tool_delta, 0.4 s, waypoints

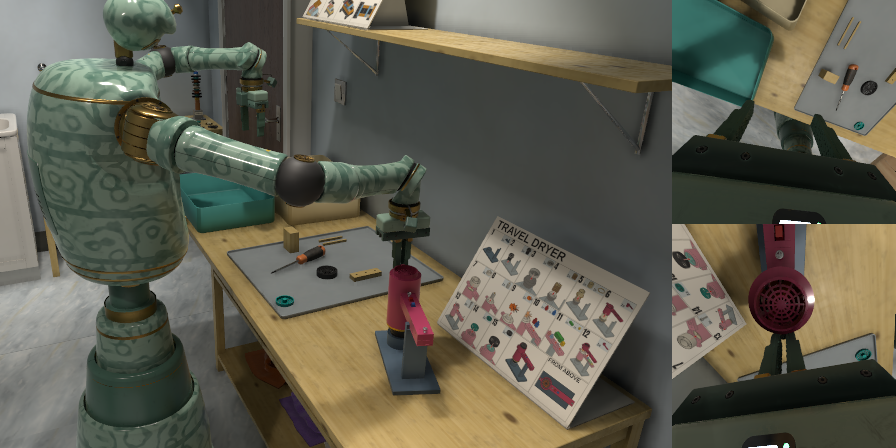R 165 603 1248, 1 100 0, -95 1 -30, 8. L -238 442 1826, 0 100 0, 61 0 -79, 80. Base. Camera 792, 1 38 93, 100 -3 0

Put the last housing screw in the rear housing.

R500500511499501500499 L500500501500500500500 B500500500
